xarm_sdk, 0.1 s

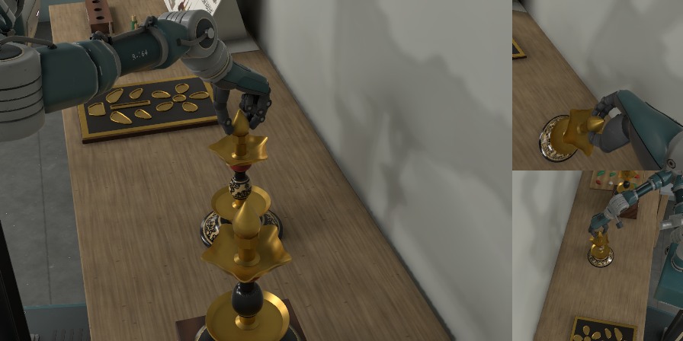R 463 -187 237, -1 -1 -100, 86 52 -1, 27, tips 14 26 124, 24 68 126, 6 68 125, -10 43 56, -22 42 51. Base. Camera 402 -1246 888, 7 81 -58, 100 -8 0
arm.set_servo_cartesian([463.4, -187.1, 237.2, -179.3, 0.0, 121.2])
arm.set_gripper_position(240)
arm.move_thumb(14.0, 26.0, 124.1)
arm.move_index(23.8, 67.9, 125.6)
arm.move_middle(6.0, 68.3, 125.0)
arm.move_ring(-10.5, 43.2, 55.7)
arm.move_little(-21.9, 41.7, 50.9)
base.move(0.0, 0.0, 0.0)

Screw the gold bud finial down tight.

arm.set_servo_cartesian([463.5, -187.2, 236.7, -179.5, 0.6, 99.7])
arm.set_gripper_position(107)
arm.move_thumb(16.2, 36.8, 122.2)
arm.move_index(22.8, 61.9, 124.3)
arm.move_middle(6.0, 63.4, 124.0)
arm.move_ring(-10.7, 43.5, 55.4)
arm.move_little(-21.5, 41.7, 50.8)
